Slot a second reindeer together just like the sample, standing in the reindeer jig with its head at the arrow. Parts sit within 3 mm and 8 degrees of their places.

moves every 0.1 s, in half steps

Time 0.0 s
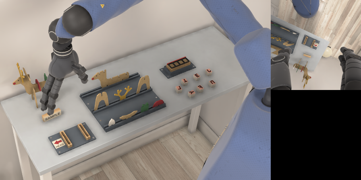C544 R453774529501600500440500420152t500408677i515590678m485590678e549671584

R500498498t500501500i500499500m500499500
R502498500500498500500t500509500i500491500m500491500
R504498503500496500500t500512500i500488500m500488500
R510504514500490500500t500511499i500489499m500489499
R516514530500480500500t500508499i500490499m500490499
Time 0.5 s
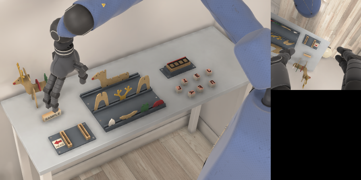C544 R454775531501600500445500417134t500421677i515577678m485577678e550671586

R524526546498472500500t500507500i500489500m500489500
R529538556498466500500t500506500i500488500m500488500
R530546561498464502500t500506500i500488500m500488500e526512558
R530550559498462502500t500507500i500488500m500488500e525512556
R530552561498462500500t500508500i500488500m500488500e521516553
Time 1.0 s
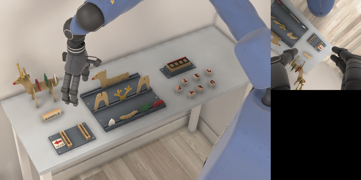C544 R462787547500600497475498403106t500431677i515560678m485560678e557673600

R528554560498462500500t500508500i500488500m500488500e519518551
R528554560498462500500t500509500i500488500m500488500e522518547
R530552561498462500500t500509500i500488500m500488500e522518545
R530550559498464500500t500510500i500488500m500488500e520518543
R528550558498464500500t500510500i500488500m500488500e521518541
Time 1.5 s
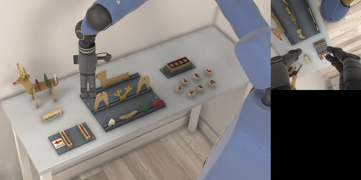C544 R470802564502600495511495401075t500445677i515542678m485542678e564677613

R530554559498462500500t500510500i500488500m500488500e519520539
R530554561498462500500t500511500i500488500m500488500e519520539
R528550558498464500500t500512500i500488500m500488500e516518534
R527546556498466502500t500512500i500488500m500488500e516516530
R524540548500470502500t500512500i500495500m500495500
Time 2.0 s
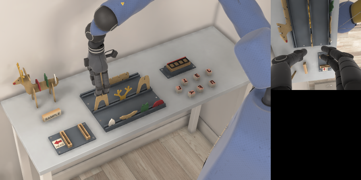C544 R477817581503600493544492410040t500462677i515524678m485524678e569682622

R519530535500476500500t500512500i500495500m500495500
R511520522500484500500t500513500i500497500m500497500
R505510509t500501500i500498500m500498500
R502502502502498500500t500507498i500492498m500492498
Rt500505500i500499500m500499500
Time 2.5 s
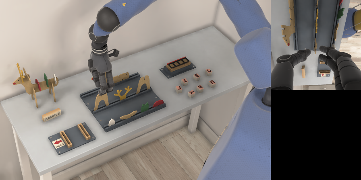C544 R480821585504600494553493415022t500474676i515518677m485518677e571683625

Rt500509498i500495499m500495499
R500498498t500514495i500491497m500491497
Rt500501500i500501500m500501500
Rt500497502i500505501m500505501
hold
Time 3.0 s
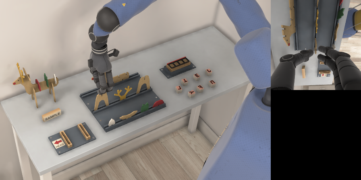C544 R480821586504600494553493415015t500480676i515518677m485518677e571683625

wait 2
Rt500499500
hold
R501496494
hold
R501496496
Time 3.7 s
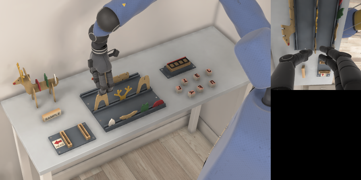C544 R480821585504600494553493415020t500478676i515520678m485520678e570683625

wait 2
R501498496
R503500494498500500500t500505498i500496499m500496499
R503510492t500503500i500498500m500498500
R501524492498500498500t500507498i500495499m500495499
R501536494t500500501i500499501m500499501
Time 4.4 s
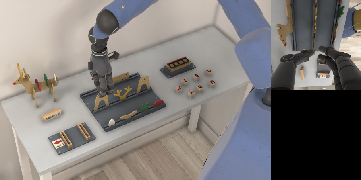C544 R480825584505600492553491415011t500483675i515517677m485517677e569685626

R501542496t500504499i500496499m500496499
R501540496t500497501i500502501m500502501
R500534498t500498501i500501501m500501501e484534516
R502522498i500502501m500502501e491536521
R502510498e495530520
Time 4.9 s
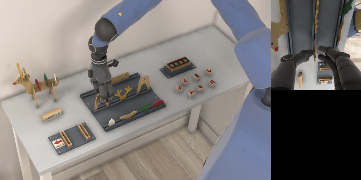C544 R480834584505600492553491415014t500481676i515517678m485517678e565693629

R500502498e496518512
Re497510506
R501498496
Rt500504500i500495500m500495500
Rt500505500
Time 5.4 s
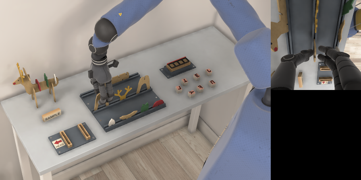C544 R480834584505600492553491415010t500483677i515516678m485516678e565695631

Rt500505500i500495500m500495500
Rt500505500i500494500m500494500
Rt500505500i500494500m500494500
Rt500502500
Rt500509495i500493496m500493496
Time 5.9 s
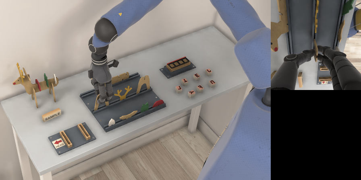C544 R480834584505600492553491415001t500487677i515510679m485510679e565695631

Rt500519489i500486492m500486492
Rt500527484i500480489m500480489
Rt500525486i500481490m500481490
hold
Rt500524487
hold
R500496498
R500490498
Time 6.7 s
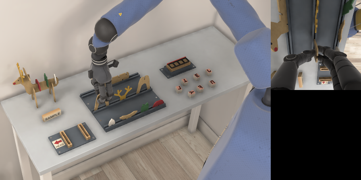C544 R480834584505600492553491415000t500489675i515509677m485509677e565695631

R501482496
R501470496
R499462494502502500500
R492468487502510500500
R485480478500520500500
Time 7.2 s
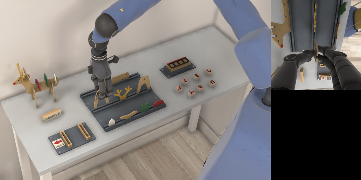C544 R479827583504600493550492414000t500489675i515509677m485509677e567691630

R475492464500534500500
R464498451500548500500e465522489
R460498440500556500500
R458498438500560500500
R458498440500562500500
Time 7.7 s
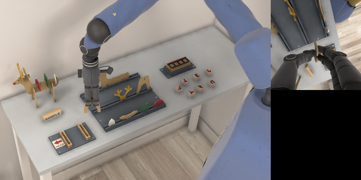C544 R470826570501600492507492401000t500489675i515509677m485509677e559697627

R458500438500562500500e453530477
R456498436500562500500e451526471
R457498434500560500500e451528471
R456498438502562500500e451532471
R456498439502562502500e452530467
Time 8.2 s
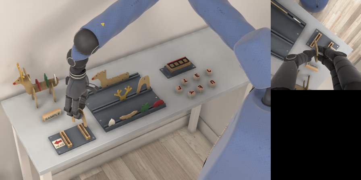C544 R457826554498600493451493413000t500489675i515509677m485509677e546704619

R458498440500558502500e454528466
R461498444500554502500e458526466
R470498454500544500500e464522469
R479498465500532500500
R487498480500518502500
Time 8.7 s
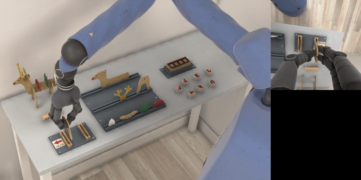C544 R448826541495600495417493444000t500489675i515509677m485509677e536709610

R495500489500508502500
R499498496
hold
hold
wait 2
R502500498
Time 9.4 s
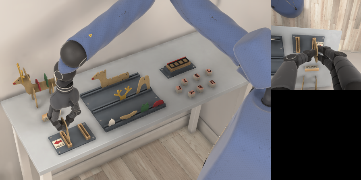C544 R447827540494600495416492447000t500489675i515509677m485509677e535710610

R502504500500502502500
R502510502497502506500
R503516505497500508500
R501522504
R500522500
